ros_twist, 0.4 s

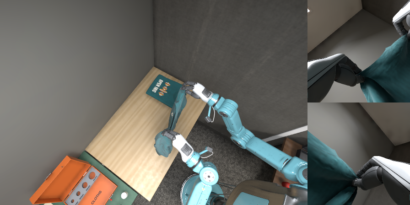R 644 -323 721, 82 -6 -57, 57 -5 82, 0, tips 16 39 125, 22 50 125, 4 49 126. L 598 -81 721, 81 -12 -57, -57 8 -82, 0, tips 15 -42 124, 22 -52 126, 4 -49 125. Base. Camera 546 74 1385, 25 -34 -91, -83 -55 -2

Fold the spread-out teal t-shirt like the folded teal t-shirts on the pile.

right_twist: {linear: {x: 0.000, y: 0.000, z: 0.000}, angular: {x: 0.00, y: 0.00, z: 0.00}}
right_gripper: {position: 0.000}
right_thumb: {thumb_x: 0.000, thumb_y: 0.000, thumb_z: 0.000}
right_index: {index_x: 0.000, index_y: 0.000, index_z: 0.000}
right_middle: {middle_x: 0.000, middle_y: 0.000, middle_z: 0.000}
left_twist: {linear: {x: 0.000, y: 0.000, z: 0.000}, angular: {x: 0.00, y: 0.00, z: 0.00}}
left_gripper: {position: 0.000}
left_thumb: {thumb_x: 0.000, thumb_y: 0.000, thumb_z: 0.000}
left_index: {index_x: 0.000, index_y: 0.000, index_z: 0.000}
left_middle: {middle_x: 0.000, middle_y: 0.000, middle_z: 0.000}
cmd_vel: {linear: {x: 0.001, y: -0.001}, angular: {z: 0.000}}
